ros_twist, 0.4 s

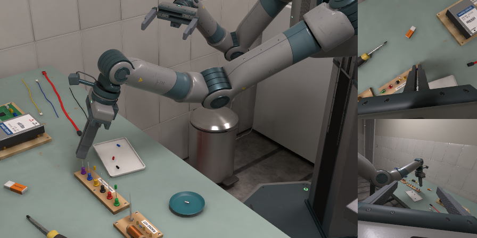R 556 -43 263, 38 92 -7, 92 -37 12, 128. L 807 359 80, 39 6 -92, 16 -99 0, 5. Camera 668 1454 828, -9 -85 -51, -99 10 1

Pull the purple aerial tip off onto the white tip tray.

right_twist: {linear: {x: 0.000, y: 0.000, z: 0.000}, angular: {x: 0.00, y: 0.00, z: 0.00}}
right_gripper: {position: 0.128}
left_twist: {linear: {x: 0.000, y: -0.001, z: 0.019}, angular: {x: 0.00, y: 0.00, z: 0.00}}
left_gripper: {position: 0.000}
